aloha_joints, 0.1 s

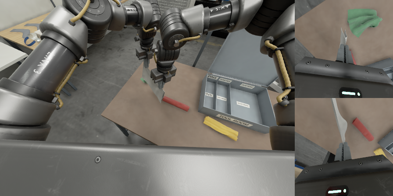R joints 110 8 -108 107 -70 14 -20, 466 -58 1064, 0 0 -100, 47 -88 0, 2. L joints 107 -11 -127 52 -67 37 4, 630 26 1062, 0 1 -100, 47 -88 -1, 2. Torso joints 812. Base. Head 2 58. Camera 119 3 1493, 53 2 -85, 4 -100 0
[1.867, -0.187, -2.216, 0.916, -1.173, 0.648, 0.061, 0.02, 1.915, 0.142, -1.879, 1.870, -1.225, 0.253, -0.343, 0.02, 0.812, 0.000, 0.000, 0.000, 0.036, 1.013]

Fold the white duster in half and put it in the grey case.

[1.868, -0.189, -2.215, 0.916, -1.173, 0.646, 0.062, 0.00, 1.915, 0.145, -1.879, 1.874, -1.225, 0.253, -0.341, 0.00, 0.812, 0.000, 0.000, -0.070, 0.038, 1.013]
